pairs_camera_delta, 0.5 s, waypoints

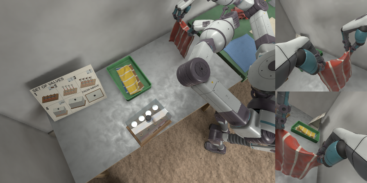R 295 -524 1303, -13 50 86, -90 30 -31, 0, tips 20 46 153, 31 62 155, 5 61 154. L 363 -396 1208, -20 11 97, 98 5 19, 0, tips 20 -50 153, 30 -59 154, 5 -61 155. Base. Camera 1268, -6 -42 -91

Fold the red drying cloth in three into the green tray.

R: position x=-9 y=+32 z=+8 rotation rx=-0.1 ry=+0.0 rz=+0.0 thumb thumb_x=+5 thumb_y=+31 thumb_z=-12 index index_x=-3 index_y=-19 index_z=-9 middle middle_x=+2 middle_y=-10 middle_z=-5 | L: position x=-9 y=+32 z=+5 rotation rx=-0.6 ry=+0.2 rz=-0.8 thumb thumb_x=+5 thumb_y=-29 thumb_z=-13 index index_x=-2 index_y=+18 index_z=-9 middle middle_x=+1 middle_y=+10 middle_z=-5 | base forward=+0 left=+0 turn_left=+0.0
